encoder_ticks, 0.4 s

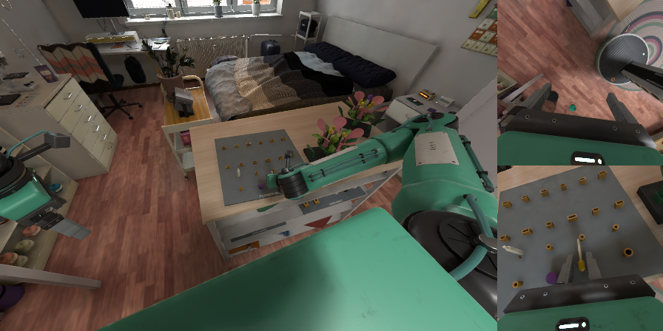R joints 78 61 -115 138 16 -82 109, 477 -279 888, 65 -18 -74, -27 -96 0, 24. L joints 98 66 -81 133 -77 100 -168, 411 285 1103, -1 1 -100, -83 -55 0, 110. Torso joints 659. Base. Camera 136 -18 1448, 60 -24 -76, -36 -93 1
2934,2744,743,3614,2231,1116,3284,24,3162,2797,1131,3563,1177,3189,140,110,659,0,0,2048

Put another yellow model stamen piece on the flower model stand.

2925,2740,748,3579,2237,1151,3278,24,3162,2797,1131,3563,1177,3189,140,110,659,0,0,2048
